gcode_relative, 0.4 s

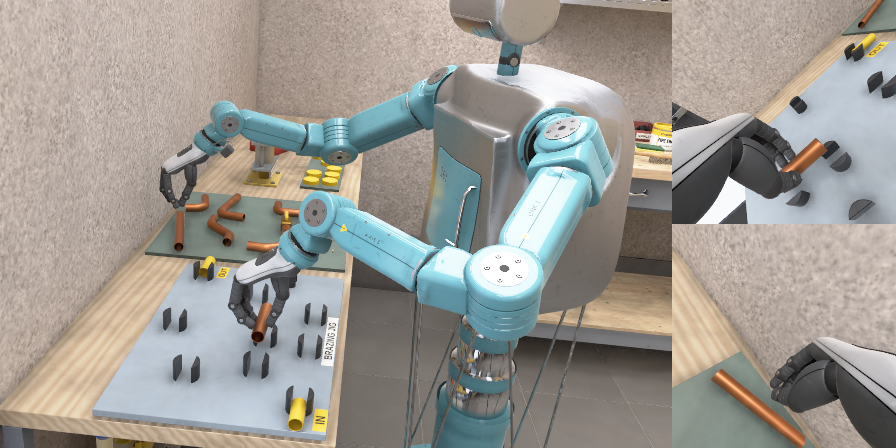R 640 -365 99, 0 0 -100, 100 -6 0, 0, tips 15 43 123, 24 54 126, 6 54 125. L 520 171 94, -4 -1 -100, -95 31 3, 14, tips 16 -31 124, 24 -61 125, 7 -60 125. Base. Camera 655 1078 634, -25 -90 -37, -97 23 8

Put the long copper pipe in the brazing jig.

T1 G91 G1 X0.4 Y-15.1 Z-4.6 A0.0 B0.0 C1.0 S35.3
T1 M100 (thumb) -0.1 -13.6 0.6
T1 M100 (index) -1.1 10.8 -0.5
T1 M100 (middle) -0.8 10.6 0.4
T2 G91 G1 X0.5 Y0.0 Z0.0 A0.0 B0.0 C0.0 S0.0
